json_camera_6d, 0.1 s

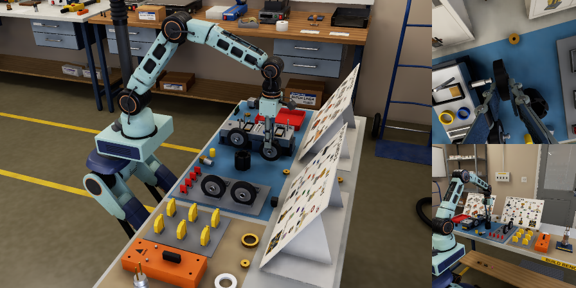R 193 -11 1465, 3 86 52, -36 49 -79, 18. Base. Camera 848, -3 -86 -51
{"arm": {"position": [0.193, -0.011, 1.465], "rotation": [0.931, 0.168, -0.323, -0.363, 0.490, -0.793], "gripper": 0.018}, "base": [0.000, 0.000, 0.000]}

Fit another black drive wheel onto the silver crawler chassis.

{"arm": {"position": [0.196, -0.012, 1.467], "rotation": [0.931, 0.168, -0.323, -0.363, 0.490, -0.793], "gripper": 0.000}, "base": [0.000, 0.000, 0.000]}
